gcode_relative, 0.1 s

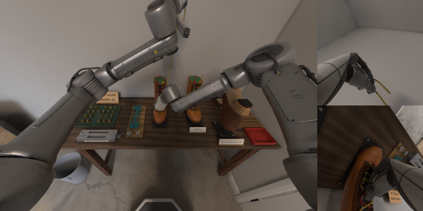R 711 -10 138, 92 12 -38, -39 40 -83, 1, tips 18 38 123, 19 64 124, 7 47 80, -11 43 71. L 742 -102 642, 96 -18 -23, -13 42 -90, 0, tips 17 -39 126, 21 -52 122, 7 -49 67, -12 -47 60. Base. Head 0 42. Camera 140 1 616, 74 0 -67, 0 -100 0

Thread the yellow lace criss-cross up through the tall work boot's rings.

T1 G91 G1 X1.9 Y0.1 Z-1.6 A0.0 B0.0 C0.0 S1.5
T2 G91 G1 X0.1 Y-0.5 Z-0.1
